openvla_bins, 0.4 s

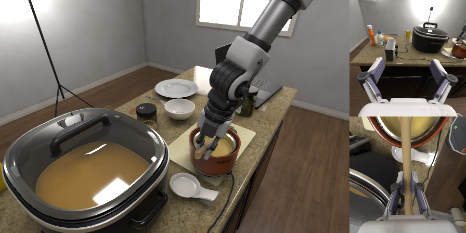R 80 95 562, -17 78 59, 86 42 -30, 13. L 97 396 -30, -73 -32 61, 68 -47 57, 96. Camera 587, -1 -83 -55

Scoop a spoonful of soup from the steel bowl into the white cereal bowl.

132 136 142 107 122 136 0 128 128 128 128 128 128 255
